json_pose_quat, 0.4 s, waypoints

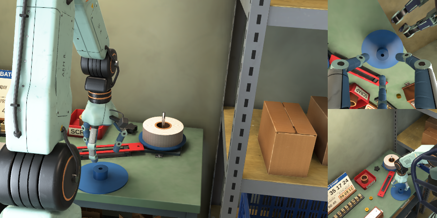R 323 -77 91, 0 0 -100, -25 97 0, 69, tips 0 -42 146, 37 22 147, -37 21 147. Base. Camera -643 -159 659, 91 -8 -41, -6 -100 5
{"arm": {"position": [0.323, -0.077, 0.091], "rotation": [0.002, 0.128, -0.992, 0.000], "gripper": 0.069, "thumb": [0.000, -0.042, 0.146], "index": [0.037, 0.022, 0.147], "middle": [-0.037, 0.021, 0.147]}, "base": [0.000, 0.000, 0.000]}

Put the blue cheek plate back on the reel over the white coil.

{"arm": {"position": [0.323, -0.077, 0.056], "gripper": 0.040, "thumb": [0.000, -0.028, 0.144], "index": [0.019, 0.011, 0.142], "middle": [-0.019, 0.011, 0.142]}}
